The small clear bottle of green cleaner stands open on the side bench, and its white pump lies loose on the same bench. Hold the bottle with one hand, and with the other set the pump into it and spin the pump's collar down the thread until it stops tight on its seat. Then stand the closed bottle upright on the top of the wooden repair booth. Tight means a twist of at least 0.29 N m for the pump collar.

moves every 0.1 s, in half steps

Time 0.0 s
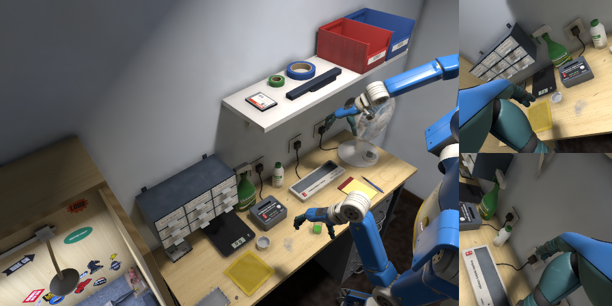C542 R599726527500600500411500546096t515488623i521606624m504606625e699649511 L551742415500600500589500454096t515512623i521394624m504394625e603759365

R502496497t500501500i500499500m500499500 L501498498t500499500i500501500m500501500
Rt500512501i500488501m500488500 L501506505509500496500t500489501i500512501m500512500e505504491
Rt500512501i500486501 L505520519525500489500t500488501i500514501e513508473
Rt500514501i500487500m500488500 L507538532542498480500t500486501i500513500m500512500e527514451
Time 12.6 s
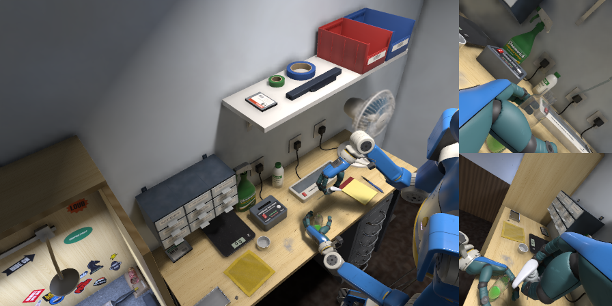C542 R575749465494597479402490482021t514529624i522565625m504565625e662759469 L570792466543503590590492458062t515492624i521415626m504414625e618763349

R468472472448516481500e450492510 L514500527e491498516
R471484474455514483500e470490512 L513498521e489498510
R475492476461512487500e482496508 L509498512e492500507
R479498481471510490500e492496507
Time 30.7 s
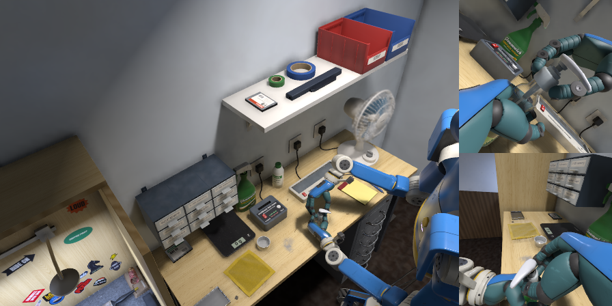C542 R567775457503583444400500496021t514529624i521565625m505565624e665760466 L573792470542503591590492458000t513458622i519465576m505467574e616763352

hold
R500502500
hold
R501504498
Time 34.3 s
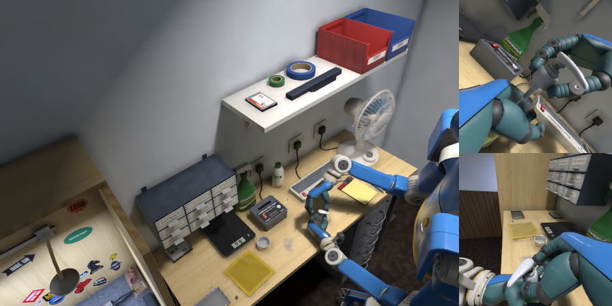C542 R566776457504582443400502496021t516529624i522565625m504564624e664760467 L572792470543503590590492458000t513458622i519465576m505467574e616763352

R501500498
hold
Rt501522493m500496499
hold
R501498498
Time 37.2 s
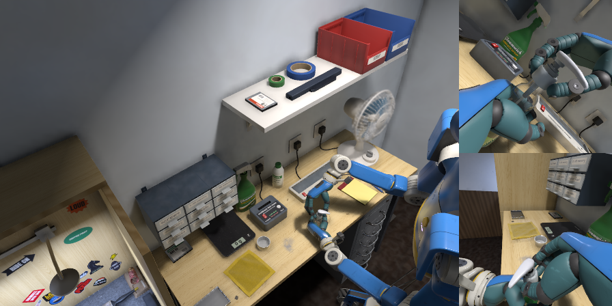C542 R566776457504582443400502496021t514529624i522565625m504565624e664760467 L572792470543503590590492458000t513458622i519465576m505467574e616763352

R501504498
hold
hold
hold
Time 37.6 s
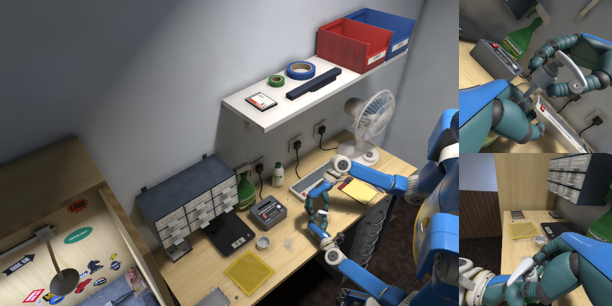C542 R566776457504582443400502496021t516528624i522565625m505565624e664760467 L572792470543503590590492458000t513458622i519465576m505467574e616763352

R501502498501500498500
hold
hold
R500500496501500498500
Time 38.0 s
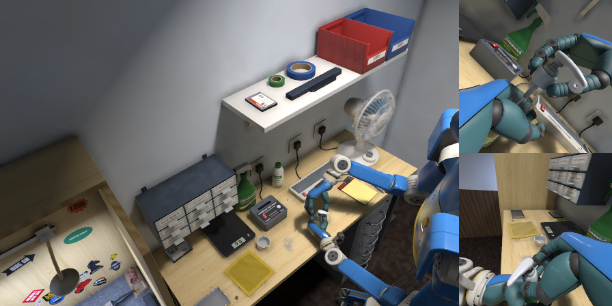C542 R566776457504582444400503496021t516529624i522565625m505565624e664760467 L572792470543503590590492458000t513458622i519465576m505467574e616763352

R501498498
R500498500
R500496500
R502494501
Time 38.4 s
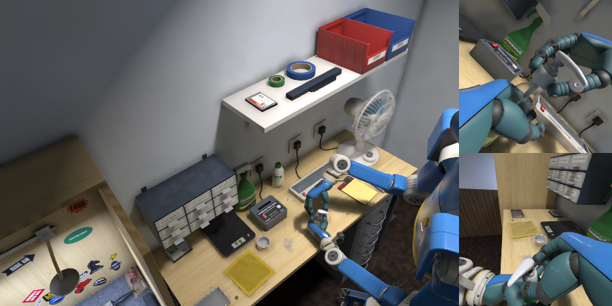C542 R566776457505583444400503496021t516528624i522565625m505565624e663760468 L572792470543503590590492458000t513458622i519465576m505467574e616763352

R504496500
R503500499
R501502498t501522493i498483494m500496499
R499502497
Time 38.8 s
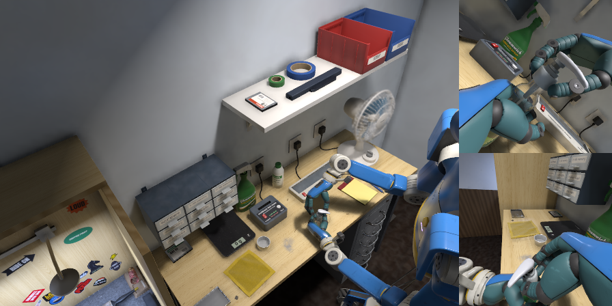C542 R566776457505583444400503496021t515529624i521565625m505565624e664760468 L572792470543503590590492458000t513458622i519465576m505467574e616763352

R501502498
hold
R503500499
R504498500
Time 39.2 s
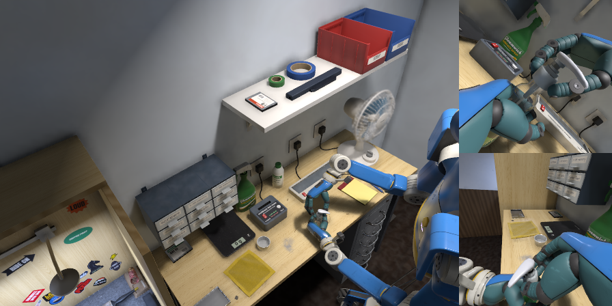C542 R566776457505583444400503496021t515529624i520565625m505565624e664760468 L572792470543503590590492457000t513458622i519465576m505467574e616763352

hold
R504498500
hold
hold
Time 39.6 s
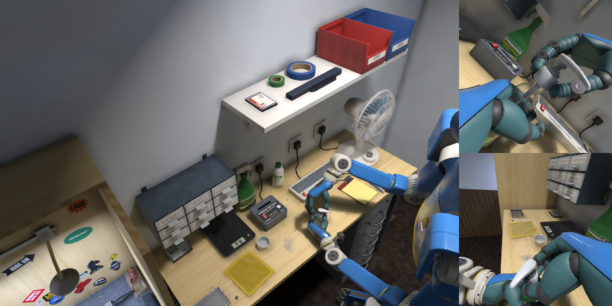C542 R566775458505583444400503496021t514529624i520565625m505565625e664760468 L573792470543503590590492458000t513458622i519465576m505467574e616763352

hold
R501496498
R501494498498500499500
R502494501496500500500
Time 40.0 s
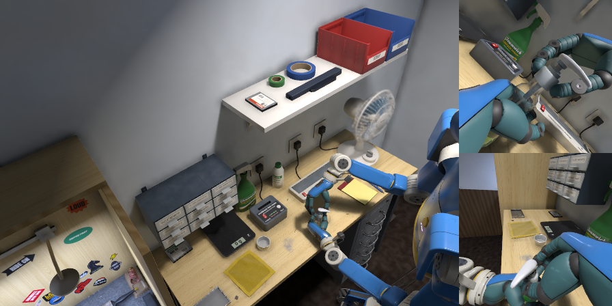C542 R566775458505582443400503496021t514529624i520565625m505565625e664760468 L572792470542503590590492458000t513458622i519465576m505467574e616763352

R501494503491500499500
R499494502491500499500
R500496500493500500500
hold
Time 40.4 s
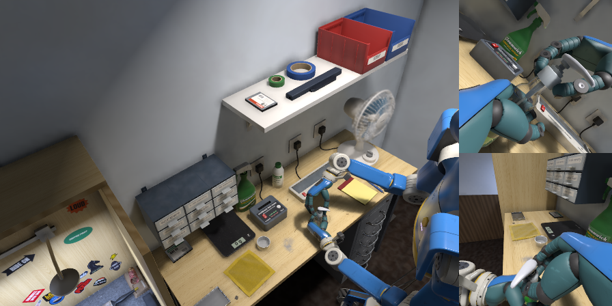C542 R566775458505579439400503496021t514529624i520565625m505565625e663760468 L572792470543503590590492458000t513458622i519465576m505467574e616763352

hold
R501496498
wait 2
R499496497502500501500
R499496497503500502500
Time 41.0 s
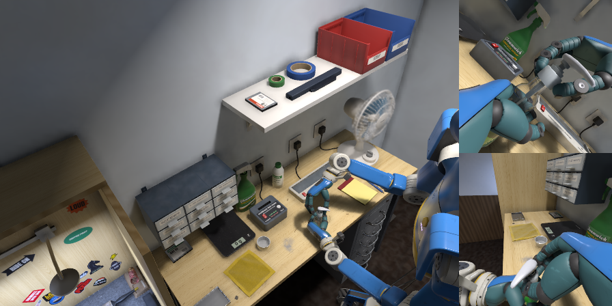C542 R566774458505579439400503496021t514529624i520565625m505565625e664760468 L572792470543503590590492458000t513458622i519465576m505467574e616763352

R500496496505500503500
R500498496
R500498496502500501500
hold
hold
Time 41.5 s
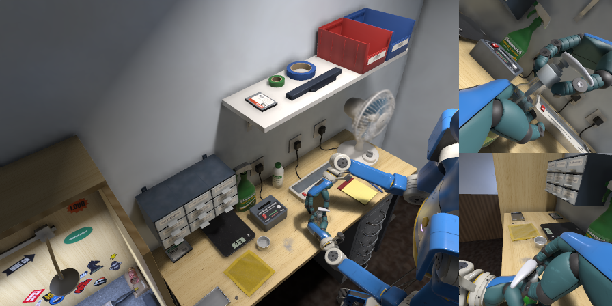C542 R566775458504580441400502496021t514529624i520565625m505565625e664760468 L572792470543503590590492458000t513458622i519465576m505467574e616763352

hold
R501498498502500501500
Rt504521493i500484494m500494498
R500500500
R500504500
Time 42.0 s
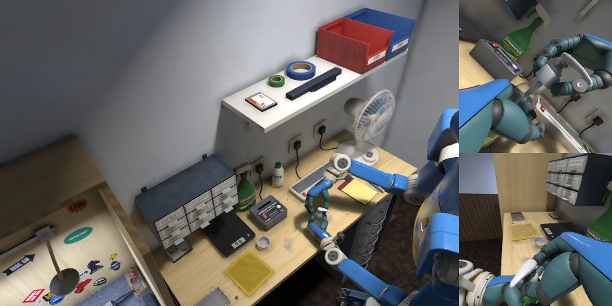C542 R566775458504581441400501496021t515529624i521565625m504565625e664760468 L572792470543503590590492458000t513458622i519465576m505467574e616763352

R501506498
R502508497
R501508498
R501508498
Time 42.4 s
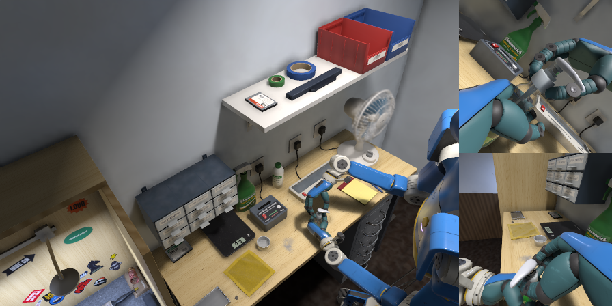C542 R566777458504581441400501496021t515529624i521565625m504565625e664760467 L572792470543503590590492458000t513458622i519465576m505467574e616763352

R501506498
R501504498
R501498498
hold
hold
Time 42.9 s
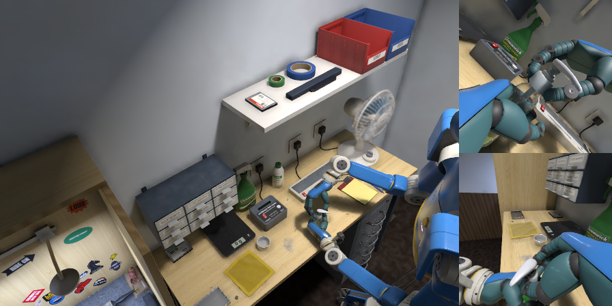C542 R566778458504581441400501496021t516529624i521565625m504565625e664760467 L572792470543503590590492458000t513458622i519465576m505467574e616763352

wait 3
R502498497500502500500t501521493i499484495
R502498497500514500500
R504498498500526500500
R506498497500542500500e545508471
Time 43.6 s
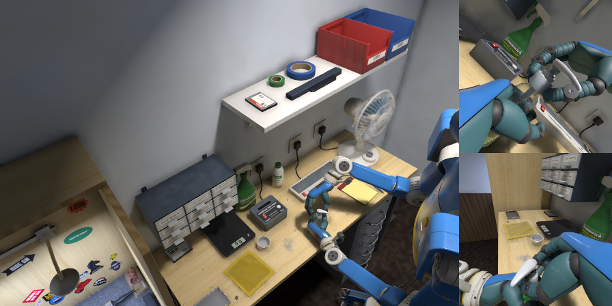C542 R566778458499581441400502505021t515529624i521565625m504565625e667761464 L572792470543503590590492458000t513458622i519465576m505467574e616763352

R507498495500552500500e556506463
R507498495501558503500e558504460
R506500494499558502500e552502459
R504500493500558500500e544500456
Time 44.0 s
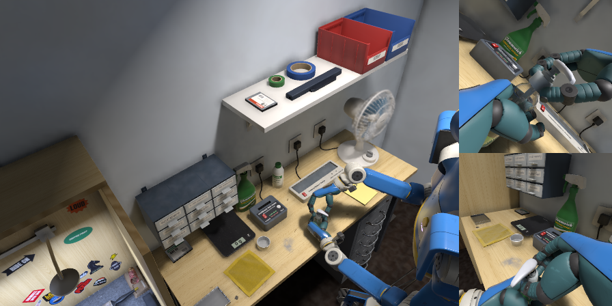C542 R566778458476581446409501542021t515529624i521565625m504565625e678762457 L572792470543503590590492458000t513458622i519465576m505467574e616763352

R504498493500558500500e534500450
R504498493500558500500e525500441
R504498493499556502500e516502437
R502498492499548502500e508500447
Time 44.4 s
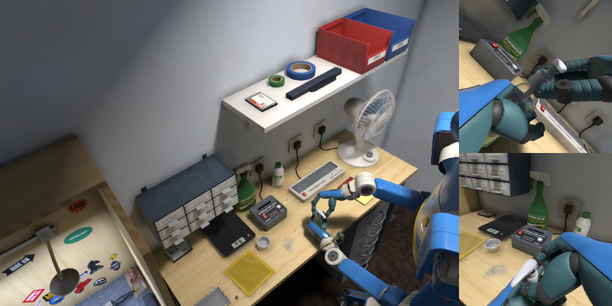C542 R566778458457580459433502574021t514529624i521565625m504565625e683762446 L572792470543503590590492458000t513458622i519465576m505467574e616763352

R501498494502536501500e503500463
R500498496502520501500
hold
hold
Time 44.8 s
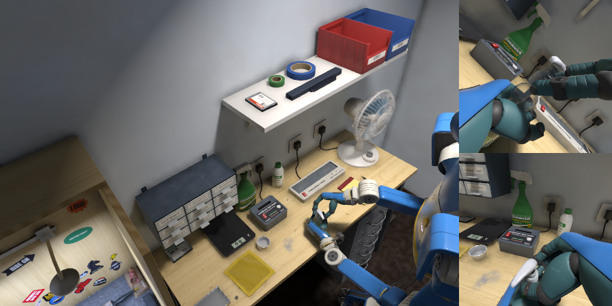C542 R566778457450580467447501585021t514529624i521565625m504565625e684762440 L572792470543503590590492457000t513458622i519465576m505467574e616763352

hold
Rt501511498i500492498m500497499
Rt499500500i500499500m500499500
Rt500498500i500502500m500502500
Rt500496500i500504500m500504500
Rt501493500i500508500m500508500
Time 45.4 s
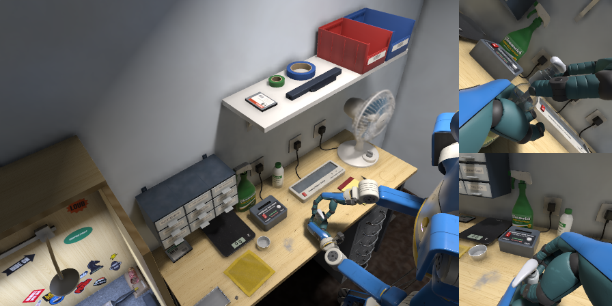C542 R566778457450580467447501584028t514525624i521569625m504568625e684762440 L572792470543503590590492457000t513458622i519465576m505467574e616763352

Rm500507500
Ri500503500m500504500
hold
hold
hold
